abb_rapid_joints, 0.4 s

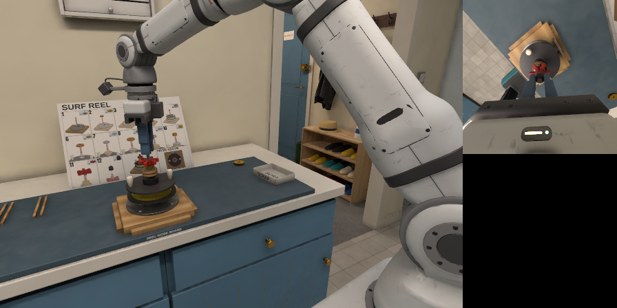R joints -24 31 79 0 70 148, 608 243 188, 0 0 -100, 82 -57 0, 17. Torso joints 521. Camera -42 404 381, 80 -50 -31, -53 -85 -1
MoveAbsJ [-23.8,31.1,79.2,0.2,69.6,148.5], vmax, fine, tool0;
g_MoveTo 16.9;
Set_torso [521.3];

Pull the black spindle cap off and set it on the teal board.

MoveAbsJ [-22.5,30.3,77.1,0.2,72.5,147.2], vmax, fine, tool0;
g_MoveTo 0.5;
